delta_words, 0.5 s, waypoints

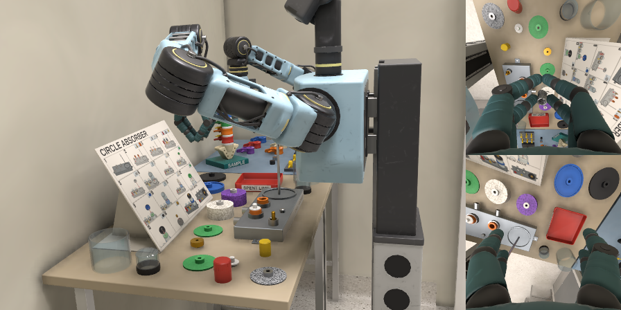R 12 244 1529, -1 100 0, -5 0 100, 112, tips 19 -66 131, 19 66 131, -19 66 131, -19 -66 131. L -99 214 1133, 2 99 10, -96 -1 27, 0, tips 19 5 130, 19 -9 130, -19 -16 131, -19 12 132. Base. Camera 506, -1 23 97, 100 5 0

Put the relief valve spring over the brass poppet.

Rt500500500i500500500m500500500r500500500 L right 126 down 100 away 32 cw 37t500500500i500501500m500507498r500493498 B500500500
